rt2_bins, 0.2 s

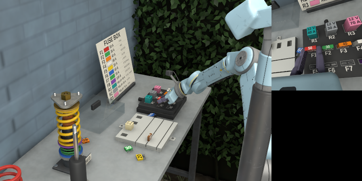R 743 -32 71, 61 55 -58, 67 -74 0, 27. Base. Camera -517 670 819, 82 -37 -44, -40 -91 1

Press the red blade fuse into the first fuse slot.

0 128 128 124 128 128 128 255 128 128 128
